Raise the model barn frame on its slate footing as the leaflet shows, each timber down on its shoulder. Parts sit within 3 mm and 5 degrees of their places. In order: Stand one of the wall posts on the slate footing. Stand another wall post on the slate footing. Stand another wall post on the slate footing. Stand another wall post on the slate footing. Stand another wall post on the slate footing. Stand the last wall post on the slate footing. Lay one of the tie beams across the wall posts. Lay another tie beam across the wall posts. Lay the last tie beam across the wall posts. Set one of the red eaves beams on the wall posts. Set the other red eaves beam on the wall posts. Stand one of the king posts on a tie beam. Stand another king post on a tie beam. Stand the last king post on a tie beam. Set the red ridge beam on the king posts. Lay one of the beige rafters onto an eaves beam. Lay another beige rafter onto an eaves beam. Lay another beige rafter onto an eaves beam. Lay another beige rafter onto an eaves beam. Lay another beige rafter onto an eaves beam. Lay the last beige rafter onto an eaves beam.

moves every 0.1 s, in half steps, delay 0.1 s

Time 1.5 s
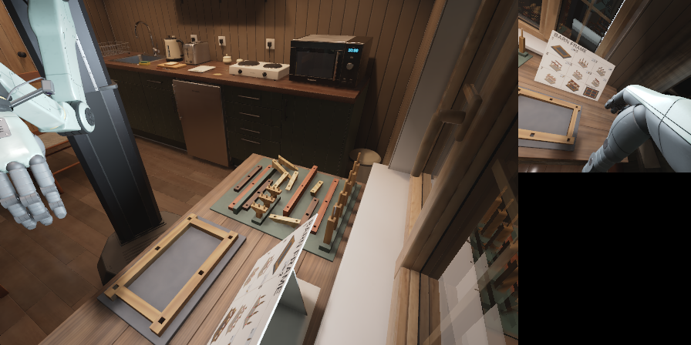C535 R394578345500600500563500423115t519487648i527625649m505626650r484626645e353573432

hold
Rm500498500
Ri497500500m500477498r500488501
Ri495500500m501448482r500451492
Ri493500499m502436455r502430465
Rm502454450r503441438
Rm502480465r504473445
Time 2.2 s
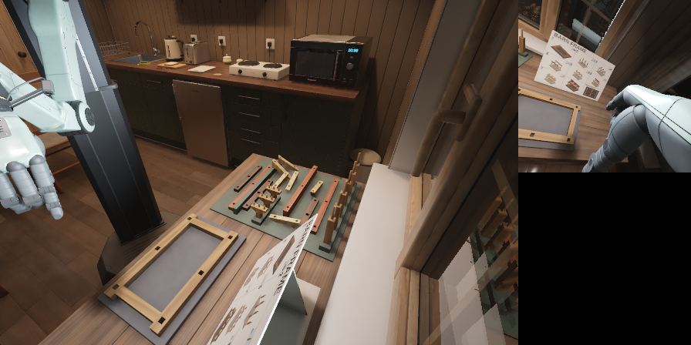C535 R394578345500600500563500423083t519487647i520622650m507557609r486554610e353573432

Rm501496486
Rm500498492r500500491
Ri500501500m500500494
R500496500t500503501i500497500
R500490500t500507501i500494500
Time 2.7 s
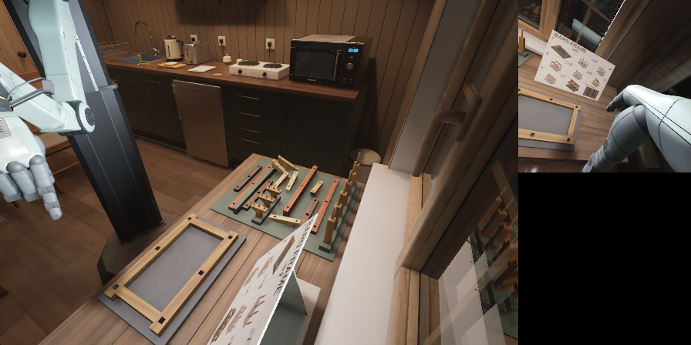C535 R394577345500600500563500423080t520487648i520620650m508553590r487548580e353573431

R500494500t500510501i500491500
R500504500t500511500i500490500
R500508500t500510500i500490500
Rt500510500i500490500
R500502500t500511500i500490500
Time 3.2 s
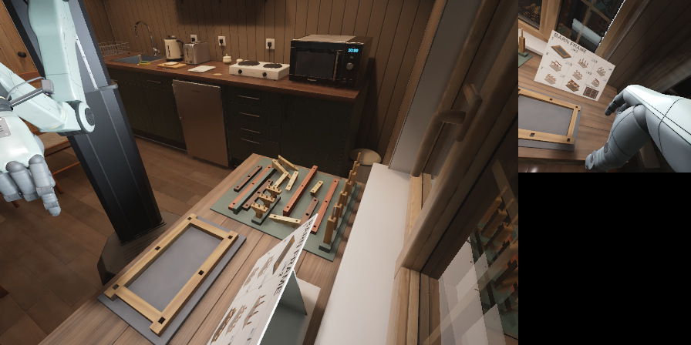C535 R394578345500600500563500423056t520504649i520604650m508553590r487548580e353573431

Rt500511500i500489500
Rt500511500i500489500
Rt500510500i500489500 B500500503
Rt500510500i500495500 B498500510
Rt500499500i500499500 B497500521
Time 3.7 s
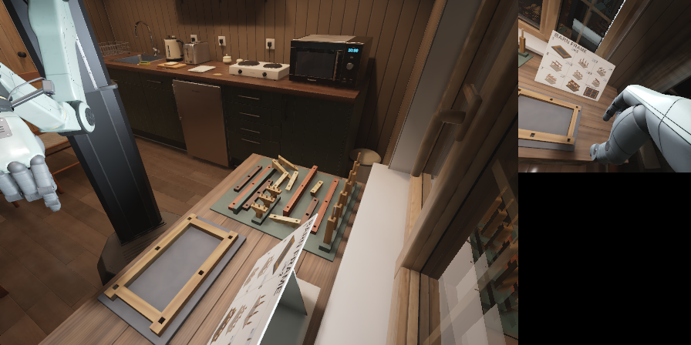C535 R395578346500600500564500423032t520520649i520588650m508553590r487548580e354573432

R502498503t500506499i500491498m500500499r500500499 B495500532
Rt499500500i500498500m500499500r499500500 B494500541
Rt500504500m500500501r499500500 B492500549
R501500502t500506500i500496500m500501500r500500499 B491500555
Rt502518497i502483496m500500497r501500497 B491500560
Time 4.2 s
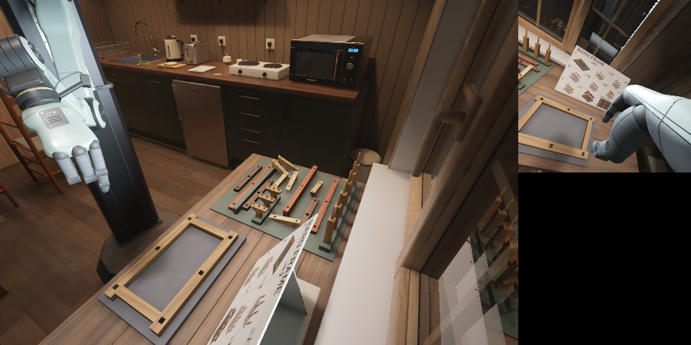C535 R416578362500600500576500435026t519524649i520585650m508552590r486548579e361573440

Rt500501500i499501500m500500501r501500500 B491499562
Rm500500501 B490499562
B490499559
B492500555
B493500550
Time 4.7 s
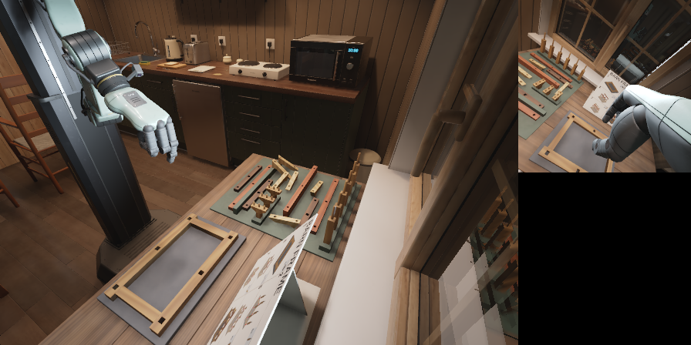C535 R439578387500600500588500452024t519526649i520586650m508553590r487548579e368573450

B493500543
B494500535
B496500524
R498500498 B498500513
R498500496 B502500506
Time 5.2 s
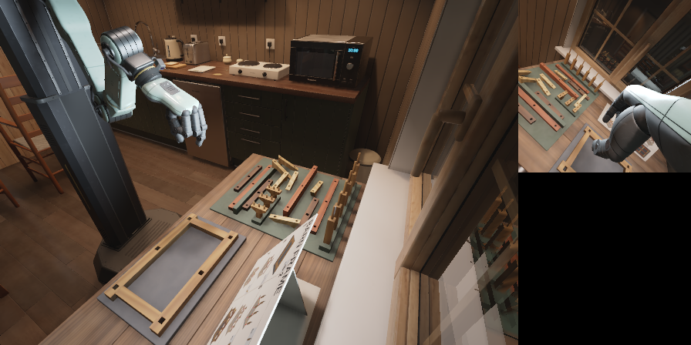C535 R450578405500600499594500465025t519525649i520586650m508553590r487548579e372573460

B510500510
B522500521
R508504500 B534501533
R512506502 B543501543
B550502549
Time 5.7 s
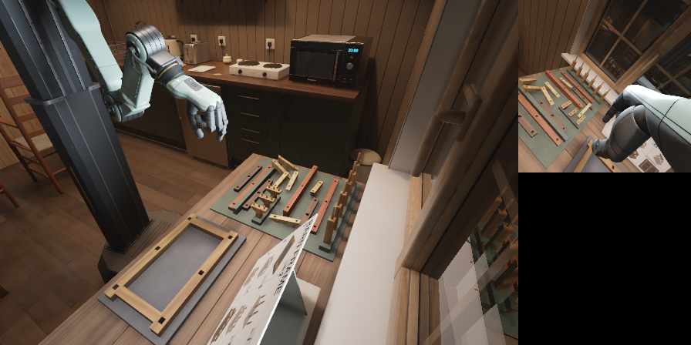C535 R472578414501600500597499474025t519525649i520586650m508553590r487548579e389573461

B554502553
B555502553
B552502551
B547502548
B539502539
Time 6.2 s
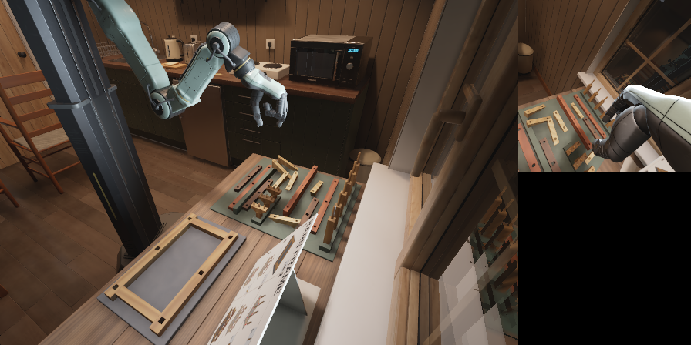C535 R515578438500600500600500493025t519525649i520586650m508553590r487548579e424573468

B529501528
B517501516
R491496495 B506500506
hold
R494496498
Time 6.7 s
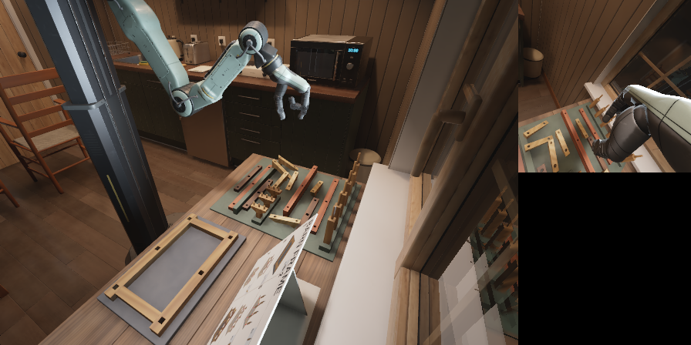C535 R525578447500600500600500499025t519525649i520586650m508553590r487549579e433573471

hold
hold
hold
hold
hold
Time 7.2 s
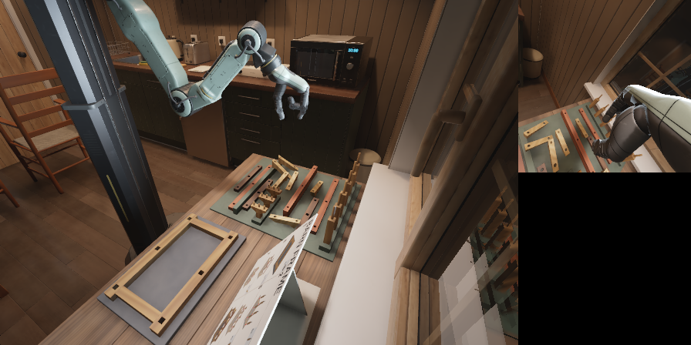C535 R525578447500600500600500499025t519525649i520586650m508553590r487549579e433573471

E496500
E479500
E450500
E416500
E387500
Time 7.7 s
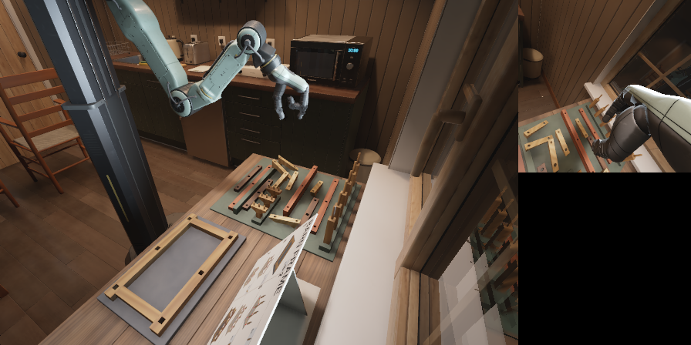C535 R525578447500600500600500499025t519525649i520586650m508553590r487548579e433573471

E369500
E364500
E372500
E393500
E425500
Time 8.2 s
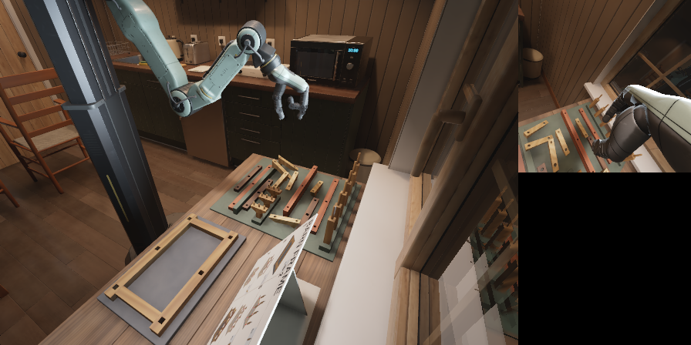C535 R525578447500600500600500499025t519525649i520586650m508553590r487548579e433573471

hold
hold
hold
hold
hold
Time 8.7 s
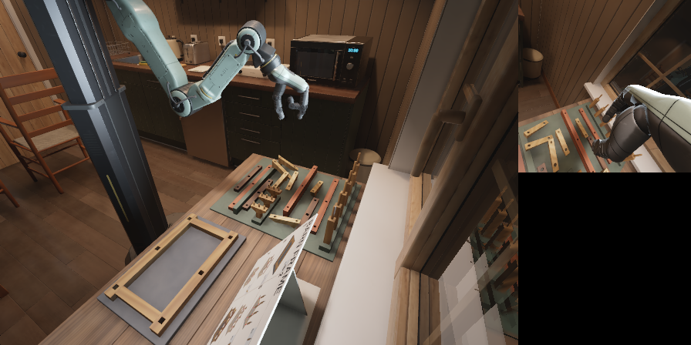C535 R525578447500600500600500499025t519525649i520586650m508553590r487548579e433573471

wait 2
R502488493
R506478482500502500500
R515476459503506500500
R522478437504512499500
R528484416506518498500
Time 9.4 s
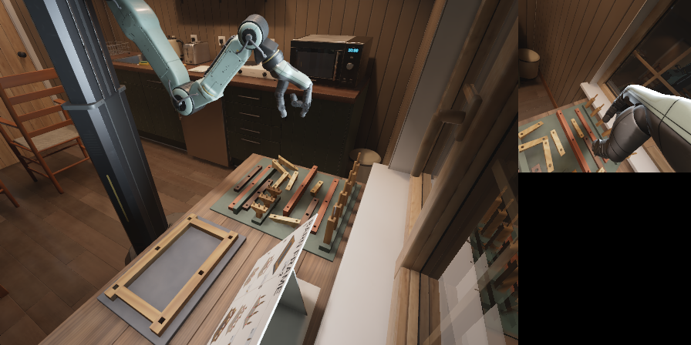C535 R528573438501600502600500494025t519525649i520586650m508553590r487548579e438569466

R532492408506520498500
R532496405506522498500
R532498405506522498500
R532502405506522495500
R532504405506522495500
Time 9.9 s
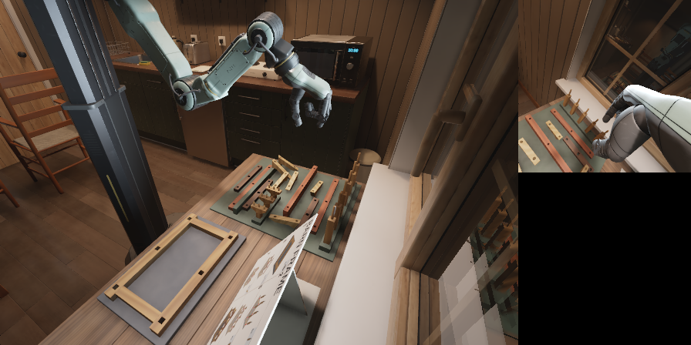C535 R537572412503600508597499475025t519525649i520586650m508553590r487548579e444560453

R532506405505522496500
R532508405503522495500
R531512406505522493500
R529512407503522495500
R528516419502520496500
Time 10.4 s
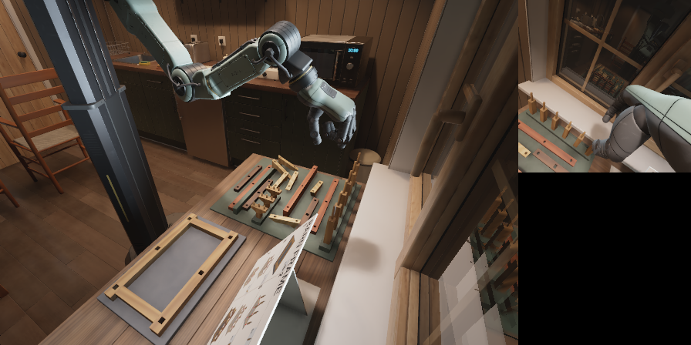C535 R545574389508599513590499457025t519525649i520586650m508553590r487549579e448550443

R524520433502514496500
R515520456499508496500
R508518478
R503512495
hold
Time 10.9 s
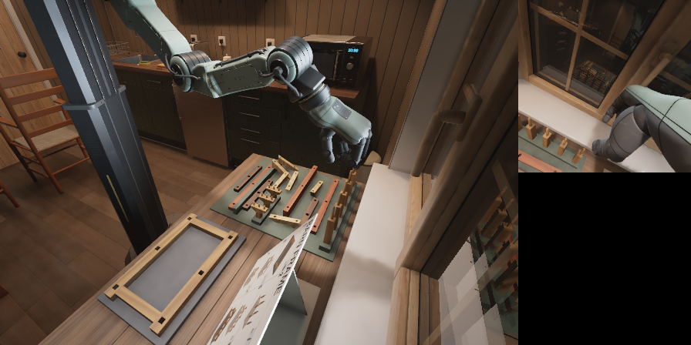C535 R550579376511598514586497450025t519525649i520586650m508553590r487549579e452540435

R501500502
hold
hold
R500508500e500508500
R500520500e500520500
R498534501e500534500
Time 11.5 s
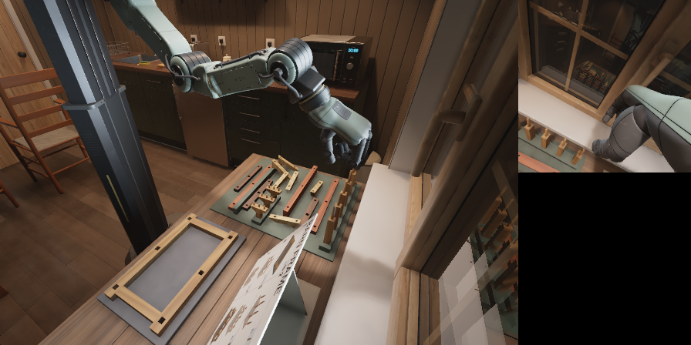C535 R550581376511598513586497450025t519525649i520586650m508553590r487549579e452543436

R500546500e498540501
R500550500e500542500
R500544500e500540500
R500538500e500538500
R500536500e500538500
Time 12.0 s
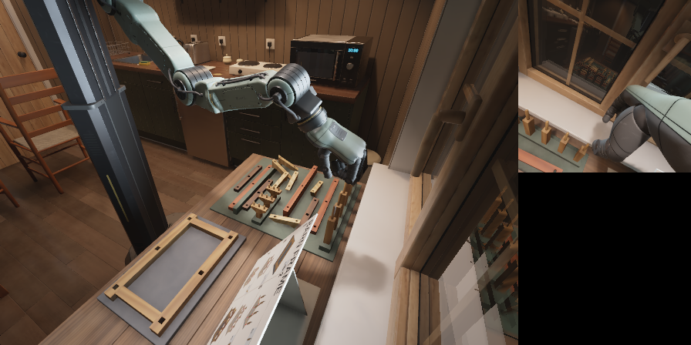C535 R550593376511598513586497450025t519525649i520586650m508553590r487549579e451554436

R500538503e500540500
R500536503e500540500
R500536500e500538500
R500536500e502538499
R500538500e502538499
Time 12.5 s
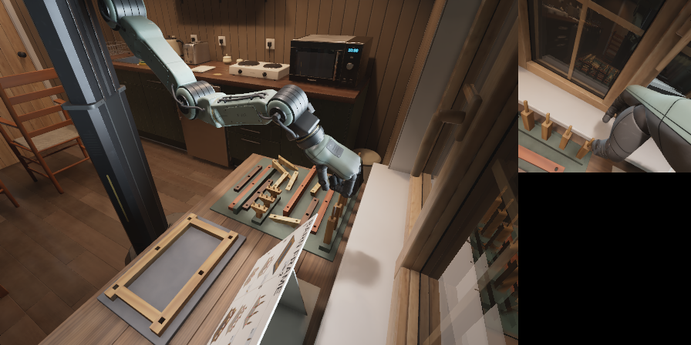C535 R550603376511598513586497450025t519525649i520586650m508553590r487549579e451564436

R500534500e502538499
R500522500e502532499
hold
hold
hold
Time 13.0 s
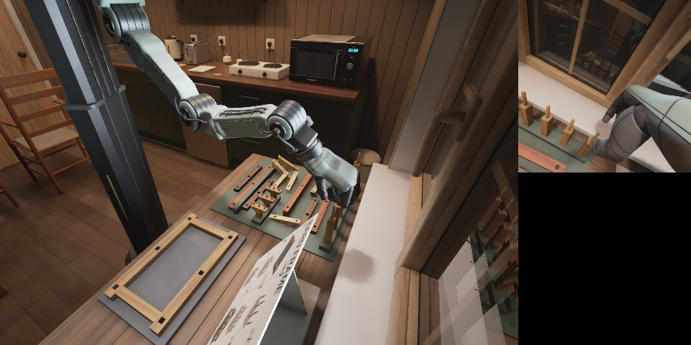C535 R550609376512598513586497450025t519525649i520586650m508553590r487549579e452571436

hold
hold
R501502502
R503504500
hold
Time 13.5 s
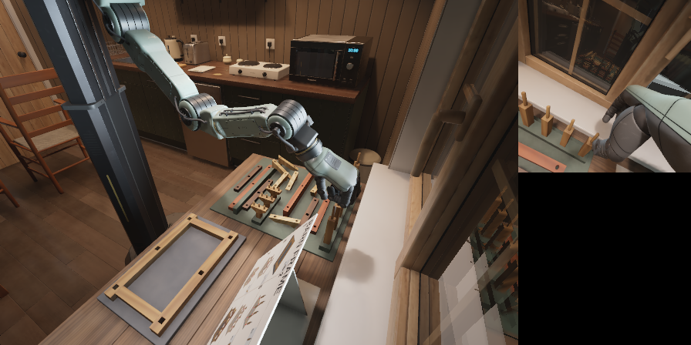C535 R550610376511598513586497450025t519525649i520586650m508553590r487549579e452570436

hold
hold
R500520500503502500500t500505500i500497500
R497540500503506500500t500506500i500495500
R497558500
R500564500t500505500i501495500
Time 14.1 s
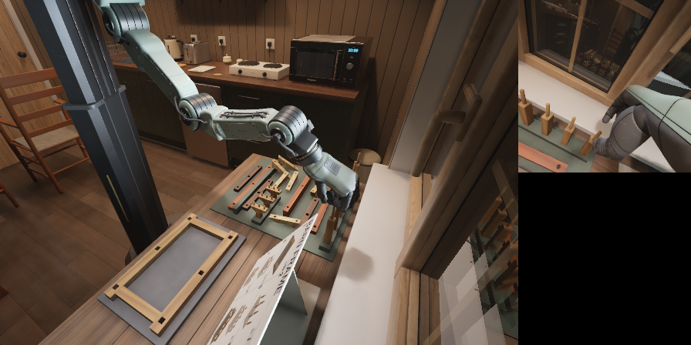C535 R550615376512598514585497447019t519530649i520583650m508553589r487549579e451572436

R500564500t500504500i501495500
R500556500t500504500i501495500
R500542500t500504500i500495500
R498528501t500504500i500495500
R498514501t500504500i500495500
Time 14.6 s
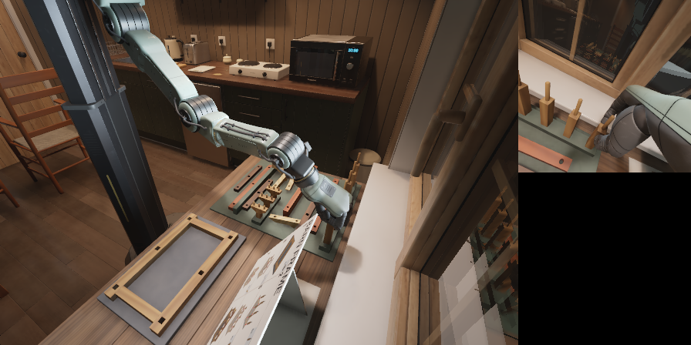C535 R550630376512598514585498447009t520536649i521576650m508553589r487549579e451572436

Rt500504500i501495500
R500500500t500503499i501496499
Rt501511496i502489496m500500497r500500498
Rt502518494i503482493m500500496r500500496
Rt502520493i503482493
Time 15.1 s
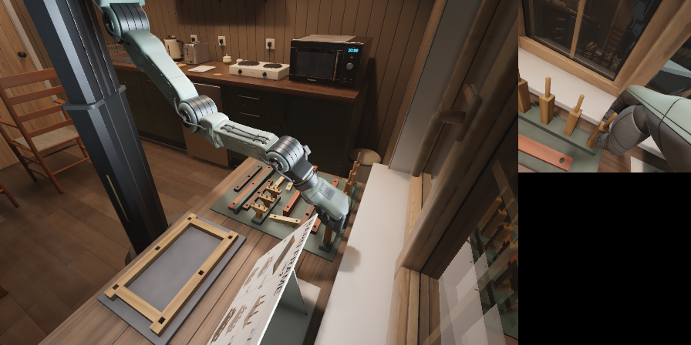C535 R550631376512598514585497447005t520538648i522572650m508553588r487549578e451572437

R500492500i503482494m500500496r500500496
R500484500t502519494m500500496r500500497
R500476500m500500496r500500497
R500472500i502481493m500500496r500501497
R500474500
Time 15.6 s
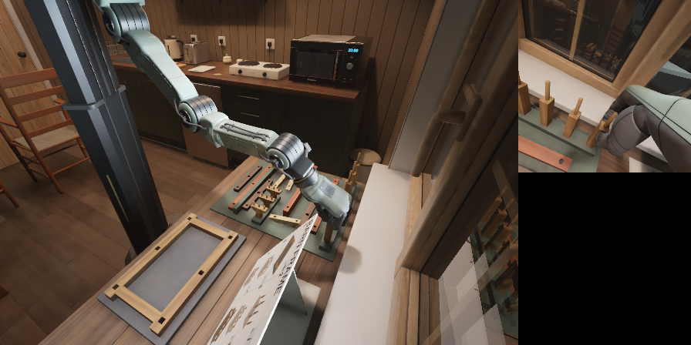C535 R550628376512598514585497447004t520539648i522572650m508553582r487549573e451573437

R500478500m500500496r500501497
R500486500
Rm500501497r499501497
hold
hold
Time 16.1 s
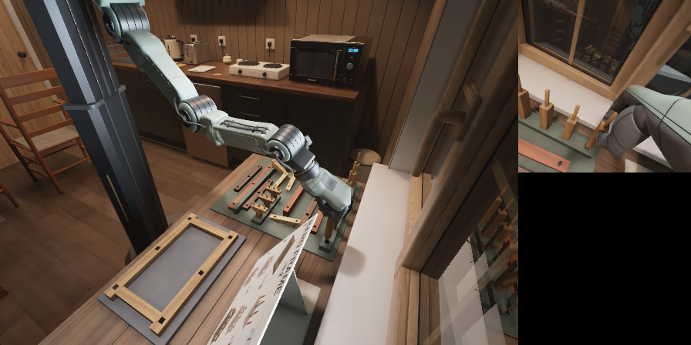C535 R550624375512598514585497447005t520539648i521572650m508554576r486551568e451572437

Rm500500499r500498501
hold
Rr500498501
Rr500498501
hold
Rr500498501
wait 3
R492488499
R478476495
R453472487
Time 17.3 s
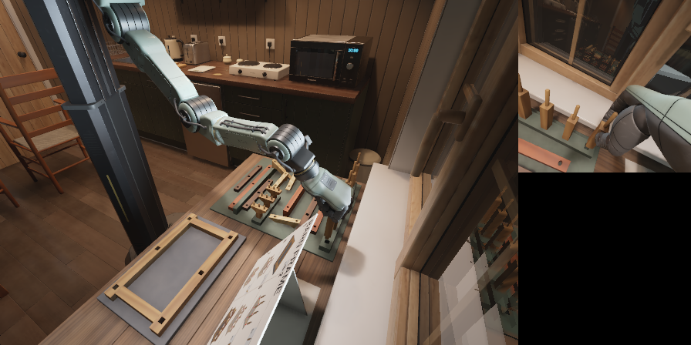C535 R549622375512598514585497447005t520539648i521572650m508554576r486546570e449574437

R428474482
R408478475
R397486474
R394492474
R393496472
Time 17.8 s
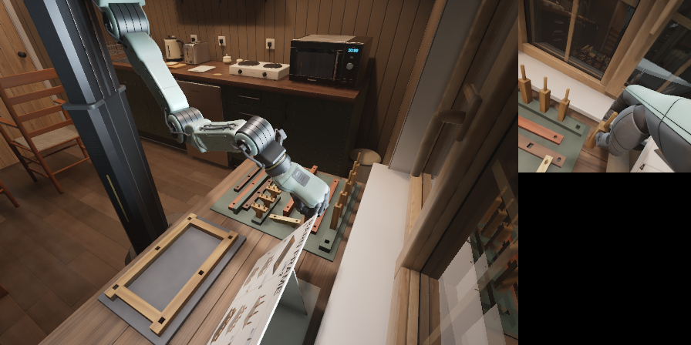C535 R526616370512598513585497447005t520539648i521572650m508554576r486546570e435586437

R395496471
R395498471
R394498474
R393500472
R395500471501498502500
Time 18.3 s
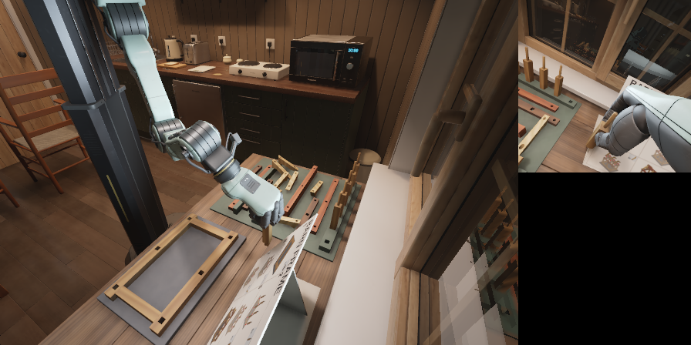C535 R497615362512598514585497447005t520539648i521572650m508554576r486546570e420592436

R393500472
R393498472
R394498474
R396498473
R395498471
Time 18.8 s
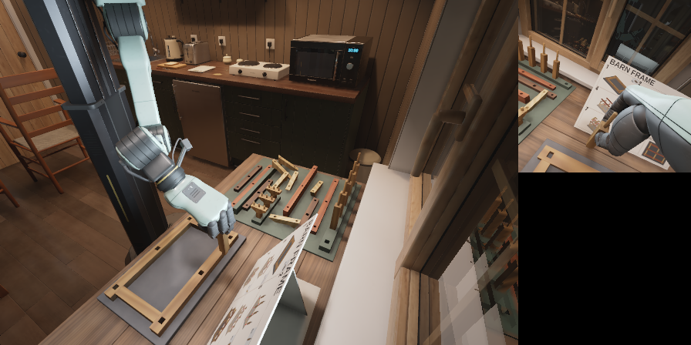C535 R468615355512598514585497448005t520539648i521572650m508554576r486546570e407595433

R396498473500498500500
R396498473
R396498473
R396500473
R396500475
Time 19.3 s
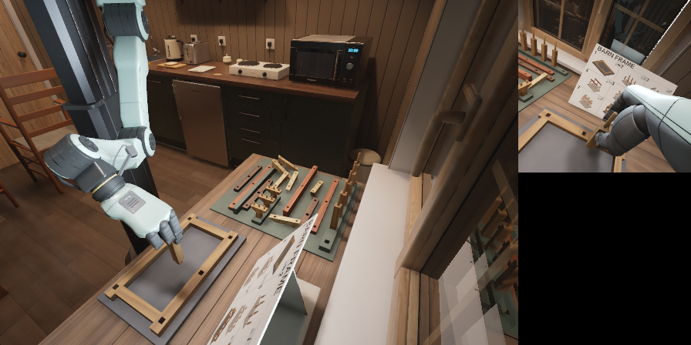C535 R439615347513598514586496448005t520539648i521572650m508554576r486546570e394594429

R396502475
R396504473
R399508473
R411516478
R428524482
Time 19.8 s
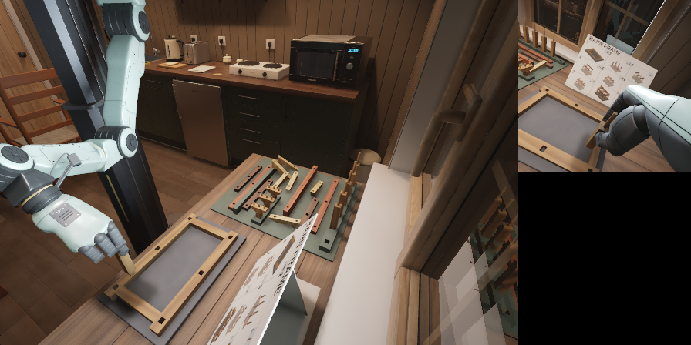C535 R411616340512598514586496448005t520539648i521572650m508554576r486546570e381590424

R460530489
R486528496
R500516500
hold
hold
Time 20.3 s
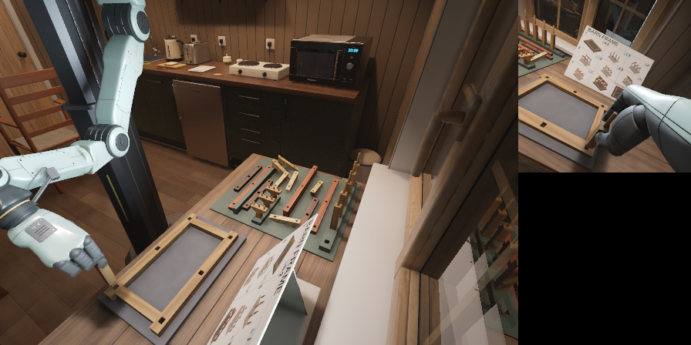C535 R403623338512598514586497449005t520539648i521572650m508554576r486546570e379589424

R501500502
hold
hold
hold
R500502500
R501506502
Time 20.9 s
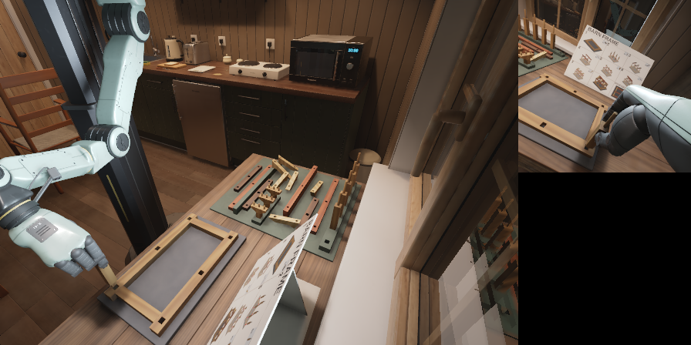C535 R403623339512598514586497448005t520539648i521572650m508554576r486546570e379589424

R501510502
R501510502
R501510502
R501510502
R500512500
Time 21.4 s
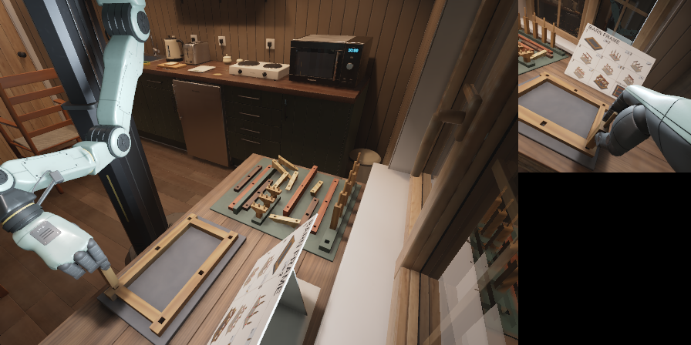C535 R404626339512598514586497448005t520539648i521572650m508554576r486546570e379590425

R500512500
R500512500
R501510502
R501510502
R500510500
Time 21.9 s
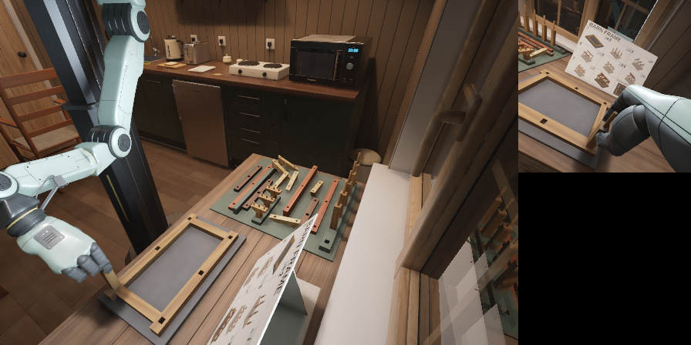C535 R404629339512598514586497449005t520539648i521572650m508554576r486546570e379591426

R500510500
R500510500
hold
R500500500
hold
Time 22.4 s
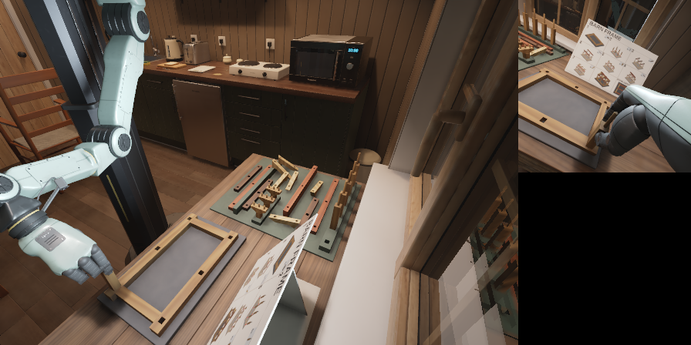C535 R403630339512598514586497448005t520539648i521572650m508554576r486546570e379591426

hold
hold
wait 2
R501500502t501513496i502487496
R501498502t501504499i501496499
Rt500499500i500501500
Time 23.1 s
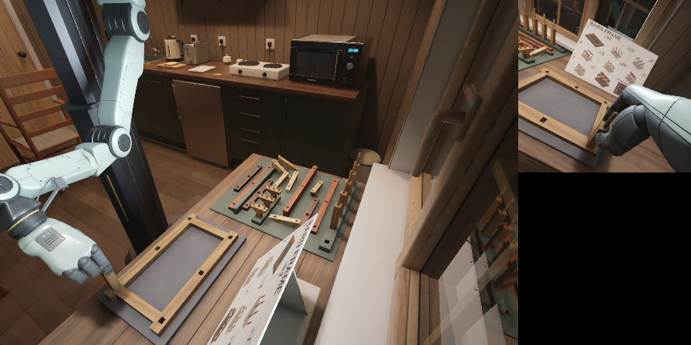C535 R403630339512598514586497448005t520539648i521572650m508554576r486546570e379591426

hold
Rt500499500
Ri500501500
Rt500497500i499503500
R500498500t500492500i499508500m500500502r500501503
R500492500t500489500i498511499m500499509r500501506
R500482500t500492500i499509500m500499506
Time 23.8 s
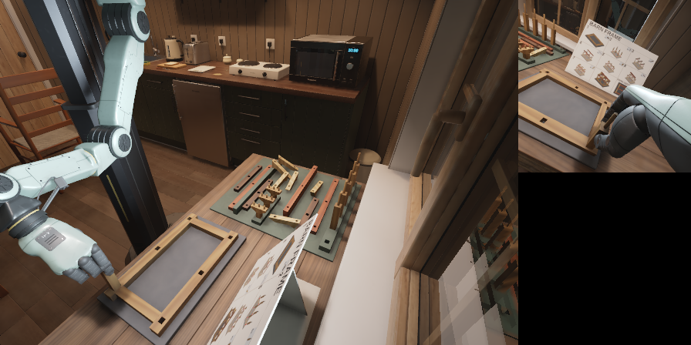C535 R404629339512598514586497448016t519532648i520579650m508554577r486546572e379591426

R500468500m500497506r500501506
R500452500m500498505
R501430502r500501503
R511416504
R543428514m500501502
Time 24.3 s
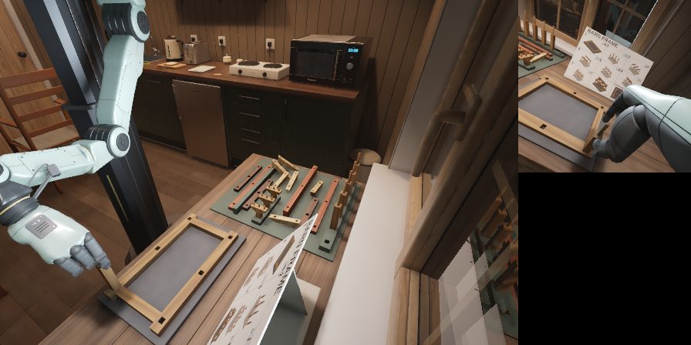C535 R404616339512598514586497448024t519526648i520586650m508551587r486548579e379588423

R577452526
R596474534m500501502
R601484533m500501502
R602490534502498499500
R601494536
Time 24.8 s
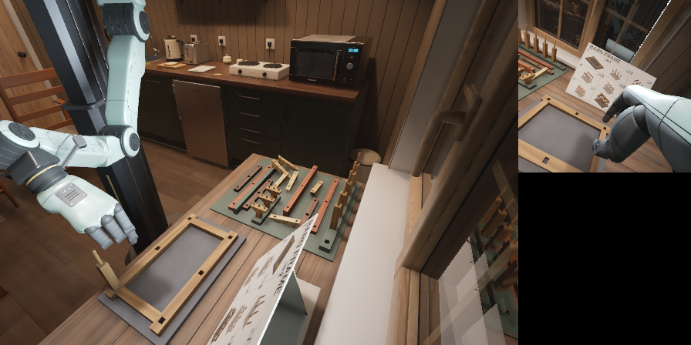C535 R427605346512598514586497449025t519526648i520587650m508552589r486548579e391591426

R601496533
R602498534
R602498534
R602498534
R601498533
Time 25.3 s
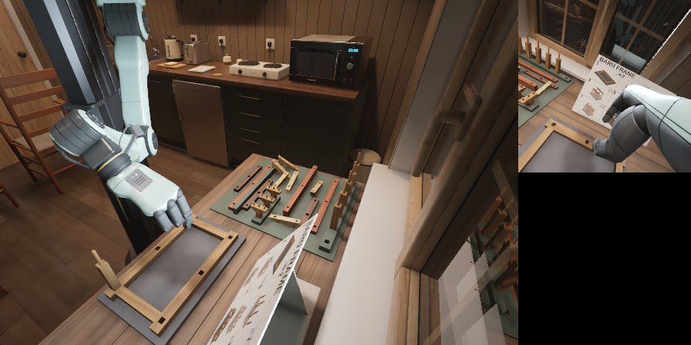C535 R455604356512598514586497449025t519526648i520587650m508552590r486548579e404594431

R599498534500498500500
R601498536
R602498534
R602496534
R601496536
